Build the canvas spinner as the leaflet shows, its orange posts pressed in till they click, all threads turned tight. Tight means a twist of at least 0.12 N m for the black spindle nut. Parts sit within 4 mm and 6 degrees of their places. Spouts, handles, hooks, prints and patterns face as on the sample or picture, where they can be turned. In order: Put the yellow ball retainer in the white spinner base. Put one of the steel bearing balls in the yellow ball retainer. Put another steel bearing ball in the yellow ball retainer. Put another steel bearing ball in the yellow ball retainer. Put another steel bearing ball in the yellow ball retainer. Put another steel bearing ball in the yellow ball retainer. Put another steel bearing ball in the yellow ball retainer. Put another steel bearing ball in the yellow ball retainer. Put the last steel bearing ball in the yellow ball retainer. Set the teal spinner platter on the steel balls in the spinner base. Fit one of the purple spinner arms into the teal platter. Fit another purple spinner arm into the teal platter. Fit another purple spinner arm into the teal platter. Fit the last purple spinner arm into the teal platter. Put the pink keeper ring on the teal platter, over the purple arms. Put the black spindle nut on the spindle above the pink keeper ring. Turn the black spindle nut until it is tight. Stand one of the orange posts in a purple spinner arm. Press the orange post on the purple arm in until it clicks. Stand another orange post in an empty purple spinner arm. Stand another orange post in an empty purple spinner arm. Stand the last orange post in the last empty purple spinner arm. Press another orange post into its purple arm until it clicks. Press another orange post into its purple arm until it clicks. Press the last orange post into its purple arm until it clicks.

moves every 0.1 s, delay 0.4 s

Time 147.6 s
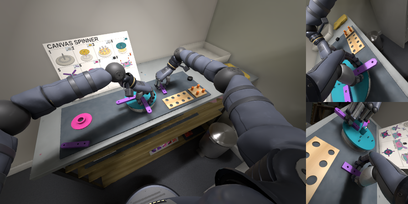C547 R514618394500600500407500464018t516530624i524563625m507562625r490540562l479540556e568561336 L490606352500600500410500457030t515476625i524432625m507431625r490460563l479461558e407557292

R498484498500518500500t501514496r500501497l500500498 L462497474500482500500e462486472
R497486497500519501500 L459499472500481500500
R497488496500519501500 L459500472499481500500
R496488495501518500500r500501499l500501498e519487492 L460499472499481500500
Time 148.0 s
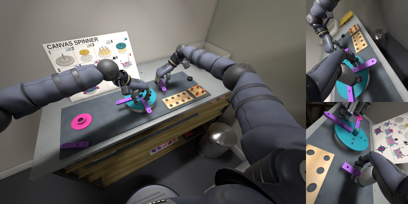C547 R514612394500600500402500480018t515530624i524563625m507562625r490541559l479541554e573558335 L484600348500600500417500444031t515476625i524430625m507430625r490460565l479461559e401553289

R495490494500518500500e516487493 L460500471500481500500
R494492492500518500500e514487493 L460500472500481500500
R493494491500518500500 L460501472499481500500
R492494491500519501500 L459500472499482500500
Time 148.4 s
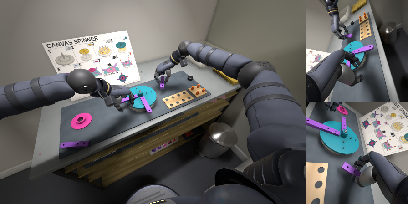C547 R512605392500600500401500511018t515530624i524563625m507562625r490542557l479541552e585552331 L464599334500600500439500421031t515476625i524430625m507430625r490460566l479461559e381547271

R492496490500519500500 L459500472499482500500
R490497489500518500500r499501499 L460500472499481500500
R489498488500518500500 L460501472500481501500
R489500487500519500500 L460502472500481501500e489500454
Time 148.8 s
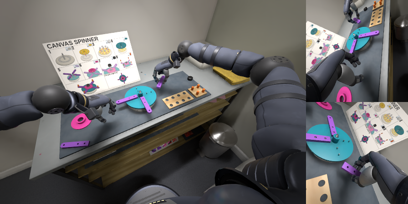C547 R510602389500600500407500538018t515530624i524563625m507562625r490542556l478542551e590547328 L446599322500600501464501407031t515476625i524430625m507430625r490460566l479461559e370548253

R489500487500519500500 L461506473499482500500e493500455
R488499487500518501500 L468517478499486500500
R488500487500519500500 L477527485500490500500
R488500487499519500500 L488527492500494500500
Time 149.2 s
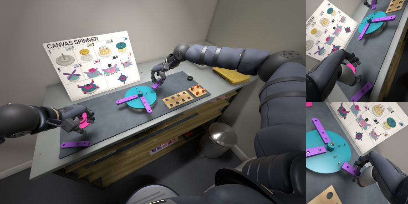C547 R505602384501600500421500561018t515530624i524563625m507562625r490543556l478542551e592543327 L429600309500600501492501400031t515476625i524430625m507430625r490460566l479461559e363549233

R489501488499518500500 L496522498
R491504490500515500500 L500512500
R494506493501511500500
R497505496500506500500
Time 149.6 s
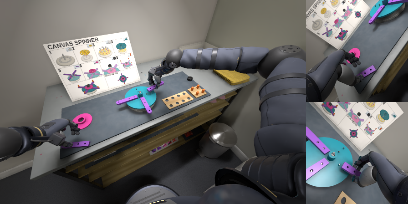C547 R500602378500600500441500581018t515530624i524563625m507562625r490543556l478542551e589540328 L418610302501600501508501400031t515476625i524430625m507430625r490460566l479461559e362553221

hold
L500500500
hold
hold
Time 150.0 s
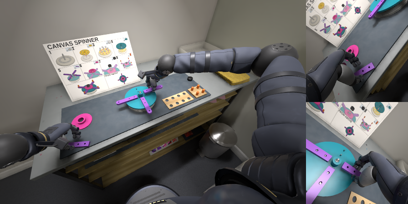C547 R497604375500600500455500589018t515530624i524563625m507562625r490543556l478542551e585540330 L418613302501600500508500400031t515476625i524430625m507430625r490460566l479461559e362554221

R500502500500499500500
R499504501500498500500
R500505501500498500500
R500505500
R500506500e500499500
R500505500
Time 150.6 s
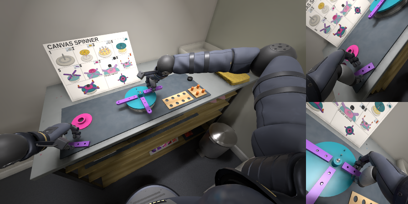C547 R497605375500600500455500589018t515530624i524563625m507562625r490543556l478542551e585540330 L418613302500600500508500400031t515476625i524430625m507430625r490460566l479461559e362554221

R500502500
hold
hold
L500507500
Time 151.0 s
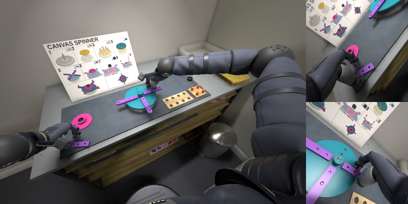C547 R497607375500600500453500588018t515530624i524563625m507562625r490543556l478542551e584541330 L418613302500600500508500400031t515476625i524430625m507430625r490460566l479461559e362554221

L500515500
L499517500
L500513500
L500507500
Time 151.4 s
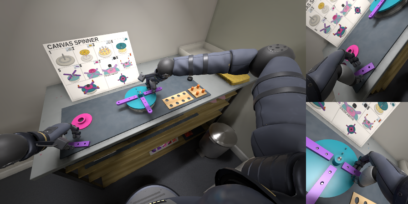C547 R497608375500600500453500588018t515530624i524563625m507562625r490543556l478542551e584541330 L418613302500600500508500400031t515476625i524430625m507430625r490460566l479461559e362554221

hold
hold
Rt501510497i499495498m499495498 Lt500494499i499504500m500504500
Rt500504499i500498499m500498499 Li499505500
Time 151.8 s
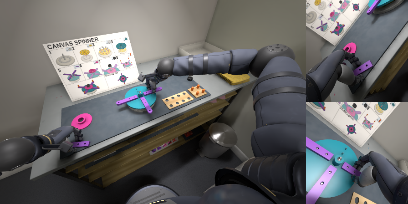C547 R497608375500600500453500588018t515530624i524563625m507562625r490543556l478542551e584541330 L418619302501600500508500400031t515476625i524430625m507430625r490460566l479461559e362556222

Rt500499500i500501500m500501500 Lt500494500i500505500m500505500
Rt500498500i500502500m500502500 Lt500496500i500505500m500505500
Rt500497500i500504500m500503500 Lt500497500i500505500m500505500
Rt500496500i500504500m500504500 Lt500501500i500506500m500505500
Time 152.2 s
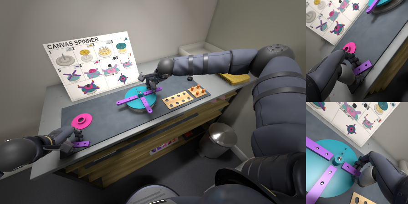C547 R497608375500600500453500588018t515530624i524563625m506562625r490543556l478542551e584541330 L418619302500600500508500400028t515474625i524431625m507432625r490460566l479461559e362556222

Rt500497500i500504500m500505500r500500501l500500501 Lt500496499i500502499m499501499
Rt500499500m500503500r500498504l500499504 Lt501490497i499503498m499502498r500500498l500499499
Rr500499504l501497504 Lt501483495i499504498m499504498r500500497l501500497
Rr500498506l500499504 Li499505498m500505498
